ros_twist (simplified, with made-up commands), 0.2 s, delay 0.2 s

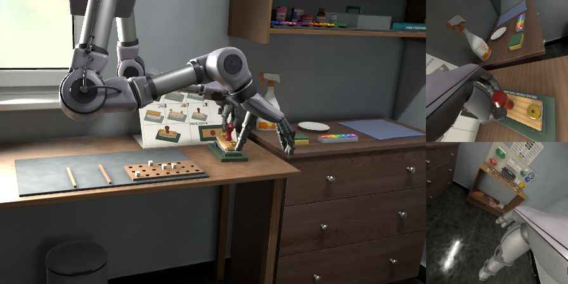R 384 -348 1072, 0 0 -100, 100 0 0, 96, tips 15 -12 123, 26 105 124, 5 106 125, -16 106 122, -40 102 103. L 450 406 919, 0 -2 -100, -65 -76 2, 38, tips 15 -20 124, 23 -74 125, 5 -74 125, -11 -40 64, -27 -37 57. Base. Camera 81 -1423 1413, 16 94 -29, 99 -15 6

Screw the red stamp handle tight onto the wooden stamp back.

right_twist: {linear: {x: 0.000, y: 0.000, z: 0.000}, angular: {x: 0.00, y: 0.00, z: 0.00}}
right_gripper: {position: 0.096}
right_thumb: {thumb_x: 0.000, thumb_y: 0.000, thumb_z: 0.000}
right_index: {index_x: 0.000, index_y: 0.000, index_z: 0.000}
right_middle: {middle_x: 0.000, middle_y: 0.000, middle_z: 0.000}
right_ring: {ring_x: 0.000, ring_y: 0.000, ring_z: 0.000}
right_little: {little_x: 0.000, little_y: 0.000, little_z: 0.000}
left_twist: {linear: {x: -0.001, y: 0.002, z: 0.002}, angular: {x: 0.01, y: 0.03, z: 2.16}}
left_gripper: {position: 0.038}
left_thumb: {thumb_x: 0.000, thumb_y: 0.000, thumb_z: 0.000}
left_index: {index_x: 0.000, index_y: 0.000, index_z: 0.000}
left_middle: {middle_x: 0.000, middle_y: 0.000, middle_z: 0.000}
left_ring: {ring_x: 0.000, ring_y: 0.000, ring_z: 0.000}
left_little: {little_x: 0.000, little_y: 0.000, little_z: 0.000}
cmd_vel: {linear: {x: 0.000, y: 0.000}, angular: {z: 0.00}}
